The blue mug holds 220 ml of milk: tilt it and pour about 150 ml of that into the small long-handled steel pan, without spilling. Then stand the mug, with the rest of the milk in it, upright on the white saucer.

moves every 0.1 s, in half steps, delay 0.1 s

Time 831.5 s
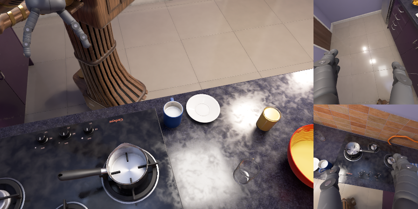C557 R433614371516573434413480456126t500425645i523574647m500574647r477574647e358627403 L600615611566573516502520402126t500576645i523426647m500426647r477426647e509613656

hold
R504500498500498500500
R511502496501496498500
R522506491500492497500
R535510487499488494500e510510493
R550514480500482493500e512510491
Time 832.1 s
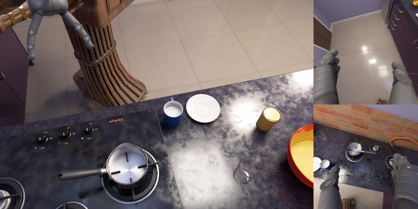C557 R436615370520573435414481452126t500425645i523574647m500574647r477574647e359627403 L600615612566573516502520402126t500576645i523426647m500426647r477426647e509613656

R564518476499478492500e516514489
R578524474500474490500e530536480
R585530474500470487500e531538479
R591534473501466486500e514520491
R587538475500466487500e508514496
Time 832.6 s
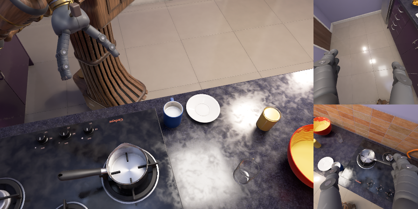C557 R457623363542570443427489433126t500425645i523574647m500574647r477574647e364633399 L601615611566573516502520402126t500576645i523426647m500426647r477426647e509613656

R583540480498466486500e505510496
R581544486499466484500e513524492
R577550488501466486500e516532492
R573556490501466486500e520540490
R568562494501466486500e514538495
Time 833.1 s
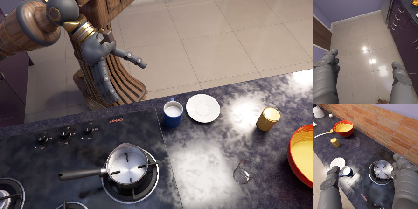C557 R479635359566564460451496413126t500425645i523574647m500574647r477574647e367639398 L600615612566573516502520402126t500576645i523426647m500426647r477426647e509613656

R560566498500468487500
R550570503500468487500
R547578508501466486500
R537584511501466486500
R528592513500468487500
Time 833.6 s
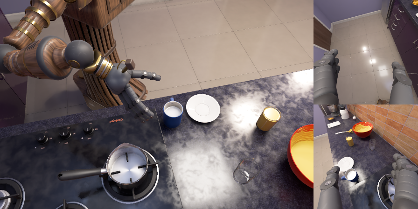C557 R494655360582554484481501402126t500425645i523574647m500574647r477574647e371652397 L600615612566573516502520402126t500576645i523426647m500426647r477426647e509613656

R517596518500468487500
R507596523500470487500
R498596529500472490500
R490596530500472490500
R483592532500474490500
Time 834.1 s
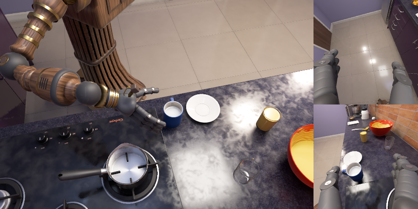C557 R497682366589545509509502400126t500425645i523574647m500574647r477574647e371665401 L600615611566573516502520402126t500576645i523426647m500426647r477426647e509613656

R477588533499478492500
R475574529499482494500
R477560523499484494500
R483542519500488497500
R489528514500494497500
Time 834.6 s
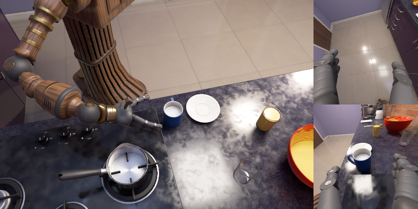C557 R492702374589538525527500404126t500425645i523574647m500574647r477574647e368675406 L600615611566573516502520402126t500576645i523426647m500426647r477426647e509613656

R494512508498496499500
hold
hold
R500500500t500501500i500499500m500499500r500499500
R506506502t500509500i500491500m500491500r500491500
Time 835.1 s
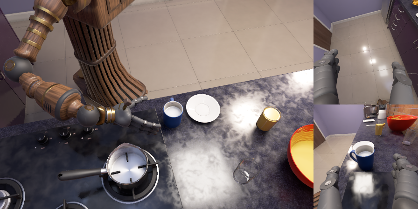C557 R491705375589538527529500404126t500425645i523574647m500574647r477574647e368676407 L600615611566573516502520402126t500576645i523426647m500426647r477426647e509613656

R516514505t500512500i500488500m500488500r500488500
R533524510t500511499i500489499m500489499r500489499
R548534516t500508499i500490499m500490499r500490499
R557538518t500507500i500496500m500496500r500496500
R561536519t500506500i500495500m500495500r500495500
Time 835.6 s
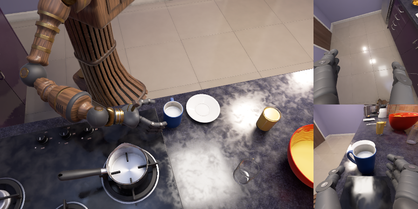C557 R499711378589537527530500404101t500439645i523557646m500557646r477557646e376689411 L600615611566573516502520402126t500576645i523426647m500426647r477426647e509613656

R557530518t500506500i500495500m500495500r500495500
R548524516t500502501i500495500m500495500r500495500
R536516512t500499499i500498500m500498500r500498500
R524510508t500502499
R511504506t500507500i500495500m500496500r500496500
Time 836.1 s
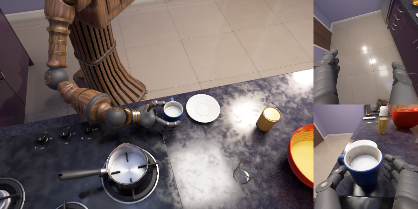C557 R512718382589537527529500404092t500443645i523553646m500553646r477553646e392703418 L601615611566573516502520402126t500576645i523426647m500426647r477426647e509613656

Rt500517500i500490500m500490500r500490500
Rt500501500i500501500m500501500r500501500
Rm500504500r500504500
R498498499t500494499i500499500m500499500r500499500
Ri500488500m500488500r500488500 L500498500
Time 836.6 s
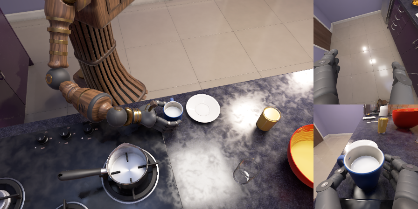C557 R513719383589538527529500404085t500448645i523551647m500551647r477551647e393704419 L600615611566573516502520402126t500576645i523426647m500426647r477426647e509613656

R503500500t500506500i500497500m500497500r500497500 L500500500
Rt500519500i500494500m500494500r500494500
R499498502t500510500i500501500m500495500r500495500
Rt500497500m500495500r500495500 L500498500
Rt500503500i500495500m500496500r500497500
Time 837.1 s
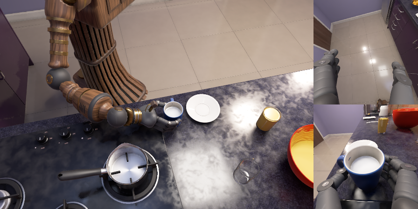C557 R513719383589538527529500404073t500453645i523545647m500544647r477543647e394704419 L600615611566573516502520402126t500576645i523426647m500426647r477426647e509613656

Rt500517498i500490499m500491499r500492499
Rt500529496i500485499m500487499r500487499
R499494502t500530495i500485499m500486499r500486499 L499500502
R498486499t500531494i500483498m500483498r500484498
R498468496i500482498r500483498
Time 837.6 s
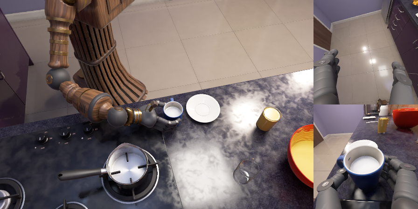C557 R513718383588538527529500404071t500454645i523543647m500542647r477542647e393704419 L601615611566573516502520402126t500576645i523426647m500426647r477426647e509612656

R496448495
R488430489500502500500
R480418480
R473414467501504498500
R466418456501506498500
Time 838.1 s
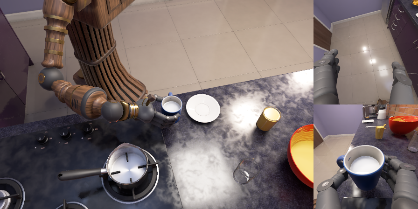C557 R510702379589538526528500404070t500454645i523542647m500542647r477542647e390697413 L601615611566573516502520402126t500576645i523426647m500426647r477426647e509613656

R458426446500506500500
R453434439500504500500
R450444434501504498500
R448454430500506500500
R445462428500506500500
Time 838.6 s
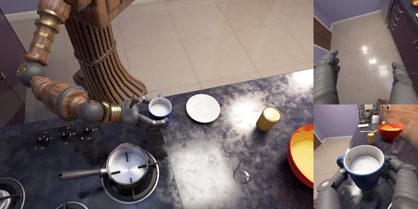C557 R498685362590538522523500403070t500454645i523542647m500542647r477542647e380679403 L600615611566573516502520402126t500576645i523426647m500426647r477426647e509613656

R441466425500506500500
R441474422498506503500
R443478424494504508500
R441482425491504516500
R440486427487506520500
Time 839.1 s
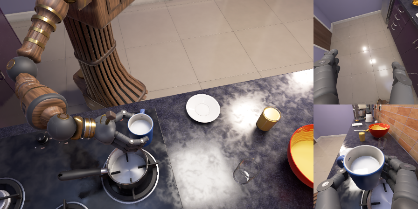C557 R482678341589542516519498402070t500454645i523542647m500542647r477542647e377668399 L600615611566573516502520402126t500576645i523426647m500426647r477426647e509613656

R444488432483506525500
R449490438483504529500
R456492446485504529500
R462494454485504526500
R468494463487502523500
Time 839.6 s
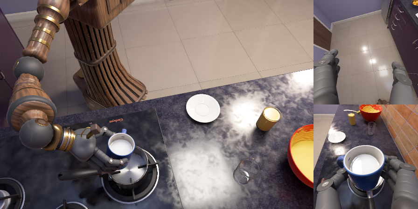C557 R467676323577564506516489402070t500454645i523542647m500542647r477542647e386664395 L600615611566573516502520402126t500576645i523426647m500426647r477426647e509613656

R475494473491500518500
R483496482493500512500
R490496487494502508500
R493496492495500506500
R497496498498500503500
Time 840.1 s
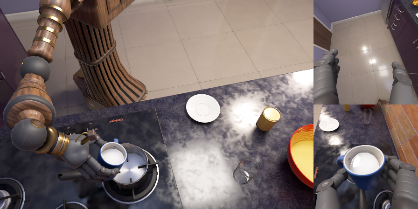C557 R462676317568573500517484403070t500454645i523542647m500542647r477541647e393662393 L600615611566573516502520402126t500576645i523426647m500426647r477426647e509613656

R499496502
hold
hold
hold
hold
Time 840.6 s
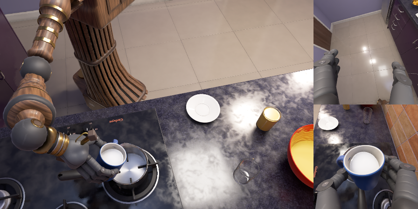C557 R461676317567574500517484403070t500454645i523542647m500542647r477541647e394661393 L600615611566573516502520402126t500576645i523426647m500426647r477426647e509613656

R499494502
hold
R498494503
hold
hold
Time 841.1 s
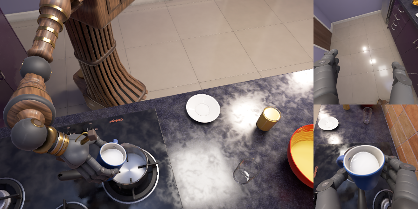C557 R461676317567574500517484403070t500454645i523542647m500542647r477541647e394661393 L600615611566573516502521402126t500576645i523426647m500426647r477426647e509613656

hold
hold
hold
hold
hold
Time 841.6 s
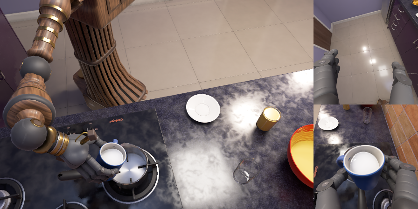C557 R461676317567574500517484403070t500454645i523542647m500542647r477541647e394661393 L600615611566573516502521402126t500576645i523426647m500426647r477426647e509613656

R504496505497500508500
R510498507492500514500
R516498509489500522500
R518500513487500528500
R519500515484500528500
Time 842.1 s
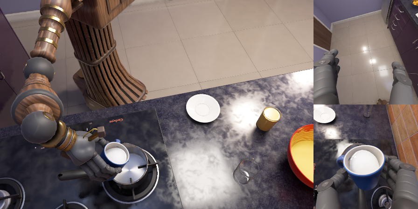C557 R464677318557582495520480404070t500454645i523542647m500542647r477541647e396662393 L600615611566573516502521402126t500576645i523426647m500426647r477426647e509613656

R516500512486500525500
R510498507490500520500
R506498505491500516500
R502498504493500510500
R500498503496500505500
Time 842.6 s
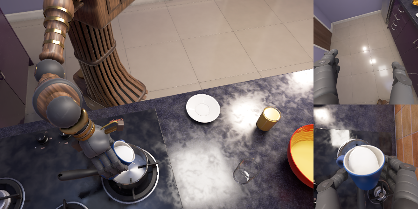C557 R467678320540590485524474406070t500454645i523542647m500542647r477541647e404666393 L600615611566573516502521402126t500576645i523426647m500426647r477426647e509613656

R500496503499500504500
R500496503499500504500
R500496503498500503500
R500496503496500505500
hold
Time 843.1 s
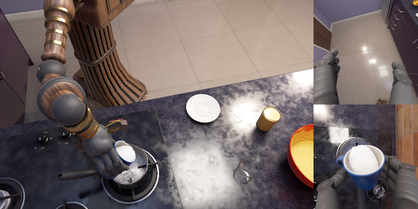C557 R467679320537592484525473407070t500454645i523542647m500542647r477541647e406666393 L601615611566573516502520402126t500576645i523426647m500426647r477426647e509613656

R499496502498500503500
R499496502498500503500
R498496503498500503500
R498496503499500504500
R497496500498500506500
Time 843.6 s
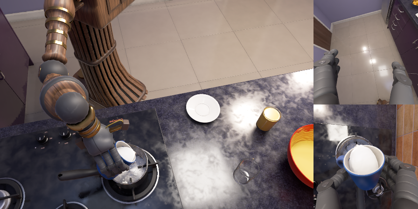C557 R467679320534592482526472407070t500454645i523542647m500542647r477541647e407667393 L600615611566573516502520402126t500576645i523426647m500426647r477426647e509613656

hold
R499496502498500503500
R498496503498500503500
R496496502498500503500
R497496500498500503500
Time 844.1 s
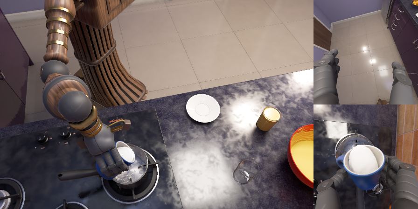C557 R467679320530593480527472408070t500454645i523542647m500542647r477541647e408667394 L600615611566573516502521402126t500576645i523426647m500426647r477426647e509613656

R499498502498500503500
R499496502498500503500
R497496500499500504500
hold
R496496502498500503500
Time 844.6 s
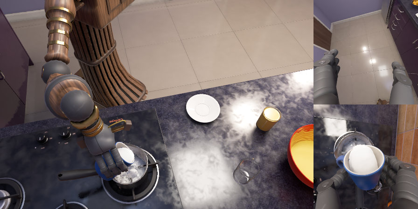C557 R466679319527594479528471408070t500454645i523542647m500542647r477541647e409667394 L600615611566573516502521402126t500576645i523426647m500426647r477426647e509613656

hold
R497496500498500503500
R497496500
R499496502498500503500
hold
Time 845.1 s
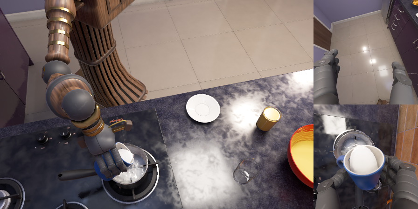C557 R466680319525594477528470409070t500454645i523542647m500542647r477541647e410668394 L600615611566573516502520402126t500576645i523426647m500426647r477426647e509613656

R499496502498500503500
hold
R499496502500500503500
R497496500499500504500
hold
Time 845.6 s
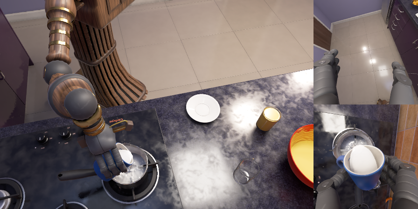C557 R465680319523595476529470409070t500454645i523542647m500542647r477541647e411668394 L600615611566573516502520402126t500576645i523426647m500426647r477426647e509613656

R498498503499500502500
R499498504499500502500
R499496502498500503500
R499496502
R500496503498500503500
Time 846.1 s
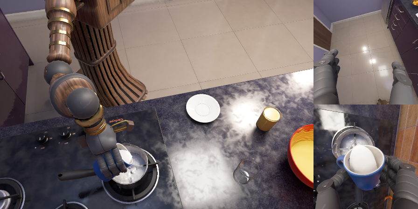C557 R465680319520595475530469410070t500454645i523542647m500542647r477541647e411668394 L600615611566573516502520402126t500576645i523426647m500426647r477426647e509613656

hold
R499496502500500503500
R498496503500500503500 L498498503
R498494503498500503500
R499496502 L499500502
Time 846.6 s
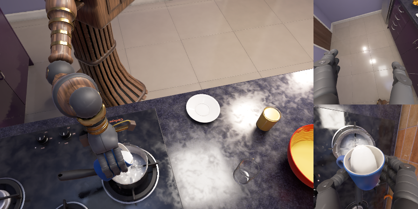C557 R466680319518595474531470410070t500454645i523542647m500542647r477541647e412669394 L600615612566573517502520402126t500576645i523426647m500426647r477426647e508613656

R500498500498500503500 L501500498
R500498500
R499496502499500502500
R498496503498500503500
hold
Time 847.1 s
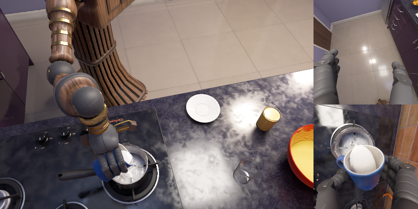C557 R465680319516595473531469410070t500454645i523542647m500542647r477541647e413669395 L601615611566573516502521402126t500576645i523426647m500426647r477426647e508611656

R502498504
R503498502499500502500
hold
R499494502
hold
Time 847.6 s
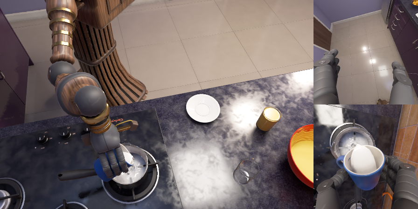C557 R466681319515595472532468411070t500454645i523542647m500542647r477541647e414670395 L601615611566573516502520402126t500576645i523426647m500426647r477426647e508612656

hold
hold
hold
R500496503500500503500
R500496503499500504500
